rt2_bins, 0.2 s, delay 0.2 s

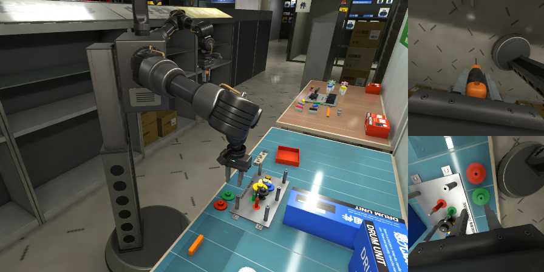R 356 -380 78, 0 0 -100, -75 67 0, 38. L 400 380 291, 0 0 -100, -69 -72 0, 33. Base. Camera 83 -1112 661, 18 87 -45, 98 -20 2

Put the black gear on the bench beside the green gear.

0 159 119 127 128 128 128 168 128 128 128 128 128 128 252 128 128 128
